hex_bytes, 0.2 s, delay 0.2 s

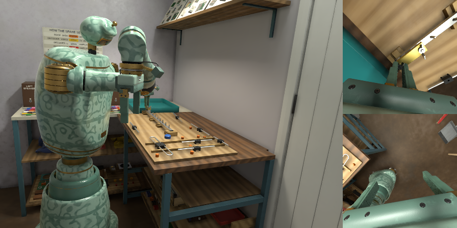R -113 169 692, 0 100 0, -13 0 -99, 110. L -169 348 1764, 0 100 0, -51 0 -86, 12. Base. Camera 440, 1 23 97, 100 -6 0

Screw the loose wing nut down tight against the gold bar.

8008008008008008000008087FA7FF7F380ADC8FF3800800800
